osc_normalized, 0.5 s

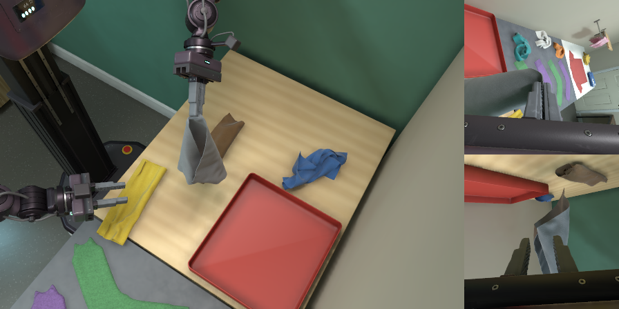R 370 -161 981, 65 71 -28, -74 68 0, 32. L 486 28 1206, 42 -77 -48, -32 -62 72, 2. Base. Camera 817 -381 1957, -24 42 -88, 85 53 2

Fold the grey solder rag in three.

[-0.020, -0.026, 0.014, 0.001, 0.000, -0.061, 0.43, -0.038, 0.042, -0.005, -0.082, -0.050, 0.299, 1.00, 0.000, 0.000, 0.000]
